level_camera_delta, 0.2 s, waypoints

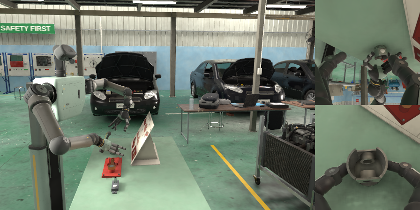R -315 656 1717, 45 58 68, 84 0 -55, 55, tips 0 -37 133, 23 103 129, 0 36 134, -23 103 129. L -293 556 1902, -22 84 -50, 86 -7 -50, 73, tips 0 46 145, 23 -99 132, 0 -45 147, -23 -100 132. Base. Camera 684, 0 19 98, 100 0 0

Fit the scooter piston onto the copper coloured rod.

R500500500500500500483t500512503i500494505m500478496r500494505 L500500500500500500501t500499500i500496496m500500500r500496496 B500500500
